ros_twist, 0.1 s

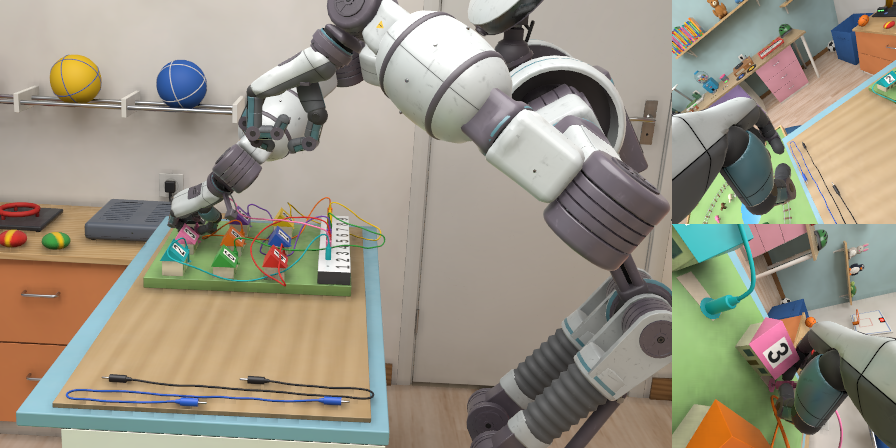R 819 -206 60, 1 -62 -79, 100 2 0, 0, tips 24 45 134, 27 73 136, 9 56 80. L 523 457 406, 0 0 -100, -100 0 0, 7, tips 24 -38 133, 26 -78 135, 8 -54 93. Base. Camera 324 1766 688, 8 -96 -28, -99 -10 5

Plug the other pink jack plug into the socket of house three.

right_twist: {linear: {x: 0.000, y: 0.000, z: 0.000}, angular: {x: 0.00, y: 0.00, z: 0.00}}
right_gripper: {position: 0.000}
right_thumb: {thumb_x: 0.003, thumb_y: 0.025, thumb_z: -0.010}
right_index: {index_x: 0.005, index_y: -0.025, index_z: -0.015}
right_middle: {middle_x: 0.000, middle_y: 0.000, middle_z: 0.000}
left_twist: {linear: {x: 0.000, y: 0.000, z: 0.000}, angular: {x: 0.00, y: 0.00, z: 0.00}}
left_gripper: {position: 0.008}
left_thumb: {thumb_x: 0.000, thumb_y: 0.000, thumb_z: 0.000}
left_index: {index_x: 0.000, index_y: 0.000, index_z: 0.000}
left_middle: {middle_x: 0.000, middle_y: 0.000, middle_z: 0.000}
cmd_vel: {linear: {x: 0.000, y: 0.000}, angular: {z: 0.00}}
